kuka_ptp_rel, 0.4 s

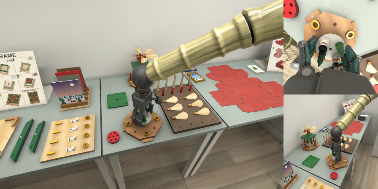R joints 125 14 56 118 -67 -56 20, 562 84 56, 1 0 -100, 92 -39 1, 84. Torso joints 538. Camera 133 14 575, 74 13 -66, 17 -99 0

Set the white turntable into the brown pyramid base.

PTP_REL {A1 -0.16, A2 -0.52, A3 -0.74, A4 0.44, A5 -0.28, A6 0.97, A7 1.99}
GRIP(80.3)
